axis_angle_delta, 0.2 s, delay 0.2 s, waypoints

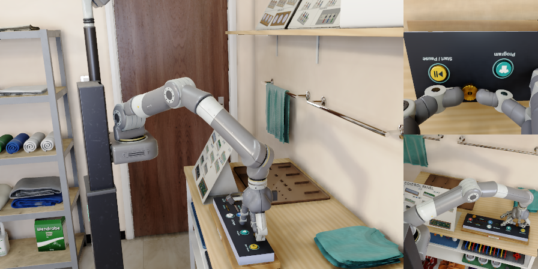R 355 -652 75, 1 3 -100, 24 97 3, 16, tips 0 -21 158, 30 100 175, 0 17 160, -30 115 164. Base. Camera -190 -1717 738, 31 92 -26, 94 -33 -4

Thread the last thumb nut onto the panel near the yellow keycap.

position: 0.0 0.0 -0.2; rotation: -0.25 -0.07 -0.97 0.6; gripper: 0.1; thumb: 0.0 0.7 -0.4; index: 0.0 0.3 -0.2; middle: 0.0 -1.1 -0.6; ring: 0.0 0.7 -0.5
base: 0.0 0.0 0.0
